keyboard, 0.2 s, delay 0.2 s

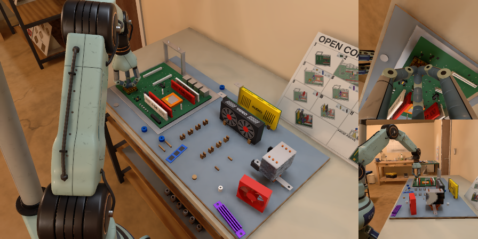R -218 677 859, 0 100 1, 76 0 65, 0, tips 0 -9 143, 6 3 142, -6 3 142. Base. Camera 726, -3 71 70, 100 4 0

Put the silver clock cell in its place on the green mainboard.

> d1 r5 s1 z15 thumb 0 -11 6 index 14 8 7 middle -15 8 7
